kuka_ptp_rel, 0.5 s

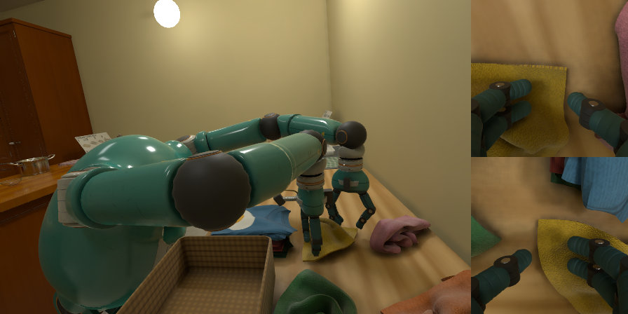R joints 122 54 -78 98 100 -84 -25, 518 -57 826, -1 9 -100, -10 99 9, 33, tips 0 -26 145, 12 25 146, -12 25 146. L joints 129 40 -91 64 -72 86 28, 617 63 822, -5 1 -100, 93 -37 -5, 34, tips 0 26 145, 12 -25 147, -12 -25 147. Torso joints 321. Base. Camera 506 -626 1156, -25 95 -18, 96 23 -12

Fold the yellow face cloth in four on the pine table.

R: PTP_REL {A1 -1.37, A2 -0.34, A3 -0.67, A4 0.21, A5 -1.33, A6 1.33, A7 0.12}
R: GRIP(33.5)
L: PTP_REL {A1 -0.75, A2 -0.43, A3 -1.56, A4 0.17, A5 0.22, A6 -2.02, A7 0.00}
L: GRIP(34.1)
